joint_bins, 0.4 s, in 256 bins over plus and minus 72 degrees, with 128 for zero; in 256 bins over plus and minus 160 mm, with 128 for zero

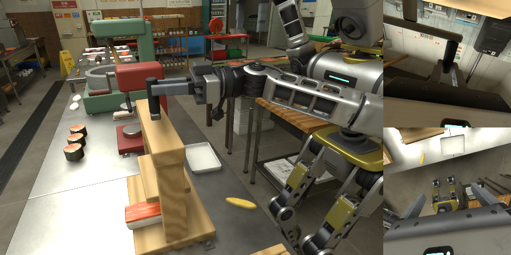R joints 160 15 -131 68 -26 107 -143, 384 -126 1337, 0 0 -100, 0 -100 0, 110. L joints 96 27 -85 78 15 -41 -104, 719 86 1250, 98 -19 0, 19 98 0, 24. Torso joints 420. Camera 792 546 1397, -26 -84 -47, -95 32 -3

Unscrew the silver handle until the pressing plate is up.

128 128 128 128 128 128 128 255 127 130 129 131 126 127 129 148 128
